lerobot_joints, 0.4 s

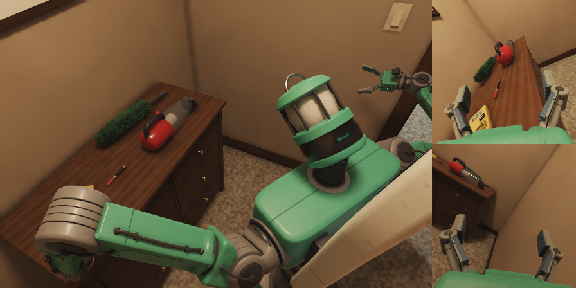R joints 123 121 73 103 147 55 -83, 371 -625 197, 83 55 -11, 56 -78 29, 116. L joints 151 39 -42 111 77 -82 -2, 436 490 134, 70 -70 -12, -68 -61 -42, 116. Torso joints 203. Base. Camera -162 432 887, 60 -34 -73, -54 -84 -4
{"right_j1.pos": 123.4, "right_j2.pos": 121.0, "right_j3.pos": 73.4, "right_j4.pos": 102.7, "right_j5.pos": 147.2, "right_j6.pos": 55.5, "right_j7.pos": -83.4, "right_grip.pos": 100, "left_j1.pos": 151.3, "left_j2.pos": 39.0, "left_j3.pos": -41.7, "left_j4.pos": 111.3, "left_j5.pos": 76.7, "left_j6.pos": -82.4, "left_j7.pos": -2.1, "left_grip.pos": 100, "t1.pos": 202.7, "forward.pos": 0.0, "left.pos": 0.0, "turn_left.pos": 0.0}

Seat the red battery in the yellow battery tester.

{"right_j1.pos": 123.1, "right_j2.pos": 120.6, "right_j3.pos": 74.5, "right_j4.pos": 102.7, "right_j5.pos": 147.2, "right_j6.pos": 55.6, "right_j7.pos": -82.5, "right_grip.pos": 100, "left_j1.pos": 152.2, "left_j2.pos": 38.1, "left_j3.pos": -42.2, "left_j4.pos": 111.6, "left_j5.pos": 76.8, "left_j6.pos": -82.6, "left_j7.pos": -1.3, "left_grip.pos": 100, "t1.pos": 160.4, "forward.pos": 0.0, "left.pos": 0.0, "turn_left.pos": 0.0}
